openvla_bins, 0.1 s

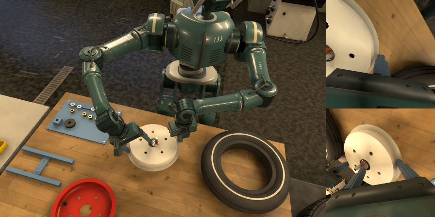R -105 148 917, 41 50 76, -88 45 17, 90. L 75 134 979, -3 64 77, 96 -20 21, 0. Base. Camera 894, 5 -65 -76

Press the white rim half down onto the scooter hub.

128 127 127 128 128 128 205 128 127 127 128 127 128 1 128 128 128
